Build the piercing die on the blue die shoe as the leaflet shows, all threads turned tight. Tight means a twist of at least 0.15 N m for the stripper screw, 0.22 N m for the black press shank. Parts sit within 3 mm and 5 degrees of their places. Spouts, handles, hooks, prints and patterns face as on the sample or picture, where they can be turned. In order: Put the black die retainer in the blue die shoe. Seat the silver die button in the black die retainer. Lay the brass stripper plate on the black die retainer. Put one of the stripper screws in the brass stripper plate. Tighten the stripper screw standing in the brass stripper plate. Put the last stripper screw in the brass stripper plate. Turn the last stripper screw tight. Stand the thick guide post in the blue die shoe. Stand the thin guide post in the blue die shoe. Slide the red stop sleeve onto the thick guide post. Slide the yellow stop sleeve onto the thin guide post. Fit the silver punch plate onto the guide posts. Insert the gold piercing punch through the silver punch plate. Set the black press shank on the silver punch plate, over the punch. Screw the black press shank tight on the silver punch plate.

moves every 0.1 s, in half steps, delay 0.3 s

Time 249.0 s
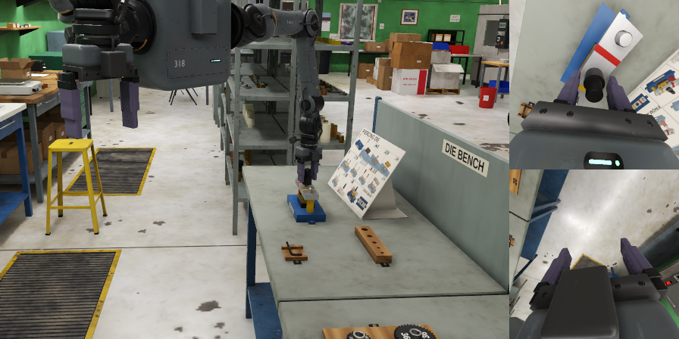C517 R441547442500600500439500421094e380459482 L554652709500600500576500566050e542507707

L500500500500398500500
L500500500500400500500
L500500500500406500500e494500506
L500500500500442500500
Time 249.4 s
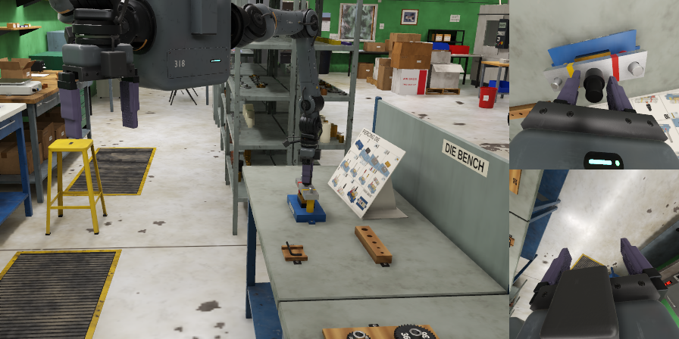C517 R441547442500600500439500421094e380459482 L554652709500600500509500600050e541507707

L500500500500480500500
hold
L500500500500500500460
L501500498500500500460
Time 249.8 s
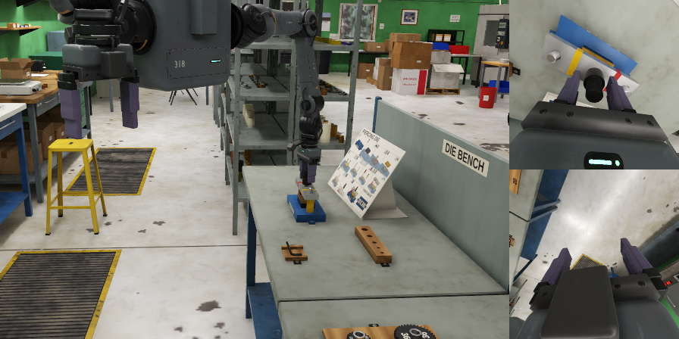C517 R441547442500600500439500421094e380459482 L554652709500600500457500590050e540508707

L501500498500500500460
hold
L500500500500500500462
hold
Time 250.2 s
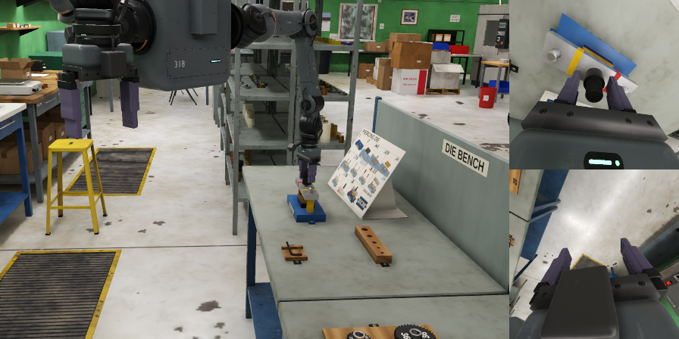C517 R441547442500600500439500421094e380459482 L554652709500600500456500590038e540508707

L500500500500508500500
L500500500500546500500
L500500500500588500500
L500500500500606500500
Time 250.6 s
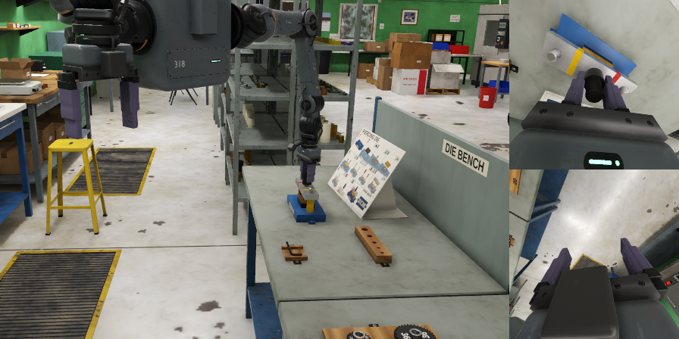C517 R441547442500600500439500421094e380459482 L554652709500600500456500590035e540508707

L500500500499608502500
L500500500499608502500
L500500500500610500500
L500500500500610500500
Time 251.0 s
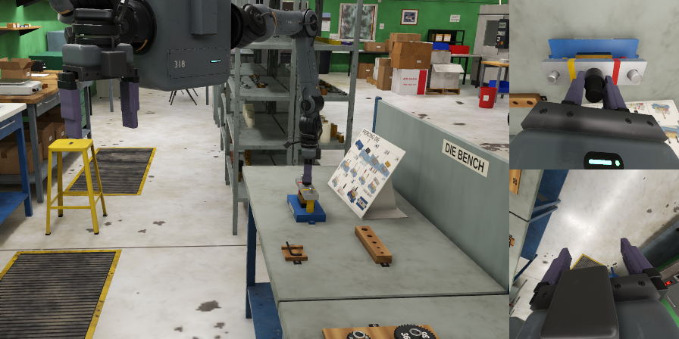C517 R441547442500600500439500421094e380459482 L554652709500600500529500596035e541508707

L500500500499610502500
L500500500499610502500
L500500500500608500500
L500500500500608500500
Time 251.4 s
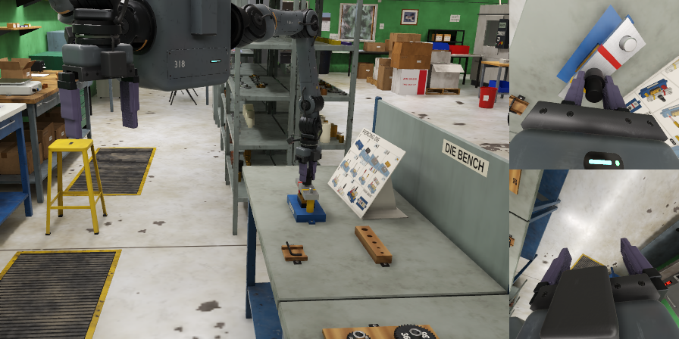C517 R441547442500600500439500421094e380459482 L554652709500600500590500543035e542508706

L500500500500610500500
L500500500502610501500
L500500500502610501500
L500500500500610500500
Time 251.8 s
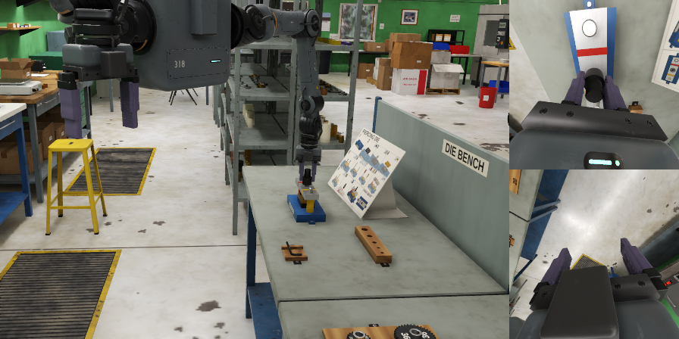C517 R441547442500600500439500421094e380459482 L554652709500600500596500473035e542507706

L500500500500608500500e496502505
L500500500502608501500
L500500500502610501500
L500500500502610501500
